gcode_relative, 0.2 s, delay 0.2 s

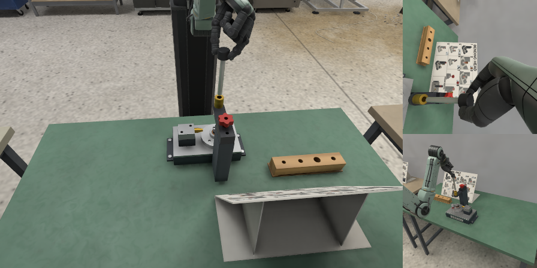R 623 -32 397, 41 -35 -84, 65 76 0, 15, tips 21 32 148, 21 77 150, 8 54 76, -13 52 67. Base. Camera 1158 -185 677, -67 12 -73, 16 99 2

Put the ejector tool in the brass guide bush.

G91 G1 X0.8 Y0.0 Z-3.7 A0.0 B0.0 C0.0 S0.0
